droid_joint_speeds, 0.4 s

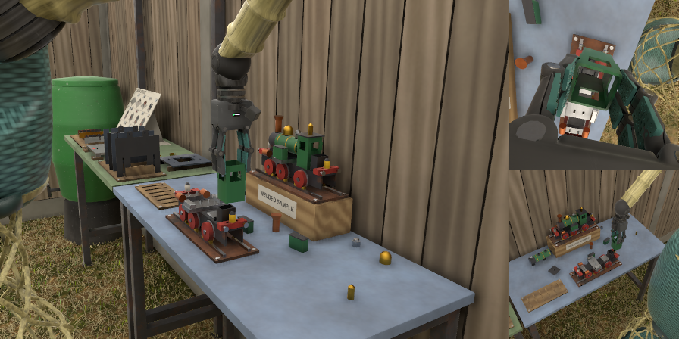R joints 128 38 33 132 -86 -49 7, 535 -185 230, 0 -1 -100, -94 33 -1, 50. Torso joints 793. Base. Camera -166 -903 484, 71 65 -26, 68 -73 2

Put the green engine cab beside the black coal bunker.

[-0.13, -0.31, 0.23, -0.18, 0.19, 0.02, -0.01, 0.65, 0.001, 0.000, 0.000, 0.000]
